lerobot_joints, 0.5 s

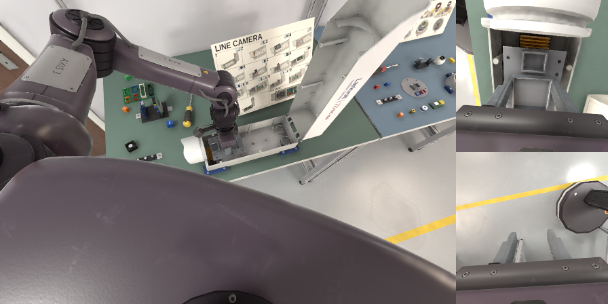R joints 47 134 -96 122 -42 6 48, 107 -541 1047, 0 0 -100, -50 86 0, 50. L joints 78 34 -114 96 -60 -13 97, 419 145 918, 0 0 -100, 81 59 0, 64. Torso joints 906. Base. Head 20 66. Camera 110 18 1594, 38 14 -91, 34 -94 0
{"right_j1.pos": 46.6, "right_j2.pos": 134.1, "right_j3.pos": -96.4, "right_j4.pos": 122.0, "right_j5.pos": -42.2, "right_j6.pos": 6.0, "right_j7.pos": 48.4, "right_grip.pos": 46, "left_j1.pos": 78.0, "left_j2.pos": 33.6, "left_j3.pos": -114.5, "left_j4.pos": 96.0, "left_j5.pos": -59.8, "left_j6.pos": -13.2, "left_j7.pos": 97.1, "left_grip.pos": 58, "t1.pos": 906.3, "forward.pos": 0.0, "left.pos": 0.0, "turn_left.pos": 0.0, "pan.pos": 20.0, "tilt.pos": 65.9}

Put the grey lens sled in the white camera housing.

{"right_j1.pos": 46.6, "right_j2.pos": 134.1, "right_j3.pos": -96.4, "right_j4.pos": 122.0, "right_j5.pos": -42.2, "right_j6.pos": 6.0, "right_j7.pos": 48.4, "right_grip.pos": 46, "left_j1.pos": 77.5, "left_j2.pos": 33.5, "left_j3.pos": -114.6, "left_j4.pos": 95.7, "left_j5.pos": -59.5, "left_j6.pos": -13.5, "left_j7.pos": 97.0, "left_grip.pos": 49, "t1.pos": 906.4, "forward.pos": 0.0, "left.pos": 0.0, "turn_left.pos": 0.0, "pan.pos": 19.9, "tilt.pos": 65.9}
